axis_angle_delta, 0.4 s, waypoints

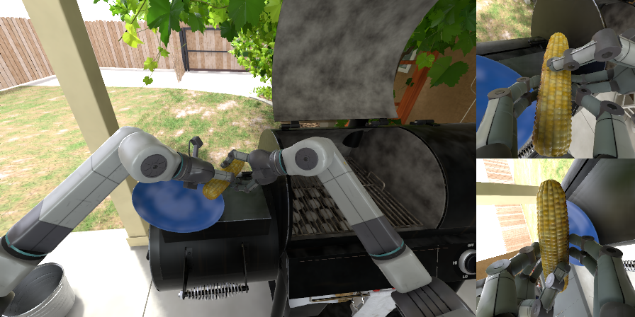R 604 -36 1116, 48 71 -52, -27 -44 -86, 40, tips 0 -30 145, 12 27 146, -12 27 146. L 588 -16 1111, 48 -60 -64, -53 -78 34, 39, tips 0 29 145, 12 -27 146, -12 -27 146. Camera 149 -9 1461, 84 -9 -54, -10 -100 1

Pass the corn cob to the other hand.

right position: -0.1 0.0 -0.1; rotation: -0.26 0.50 0.83 0.1; gripper: 4.0; thumb: 0.0 -0.1 0.0; index: 0.0 0.1 0.0; middle: 0.0 0.1 0.0
left position: 0.0 0.1 0.0; gripper: 2.4; thumb: 0.0 -2.6 -0.9; index: 0.0 1.9 -0.5; middle: 0.0 1.8 -0.5
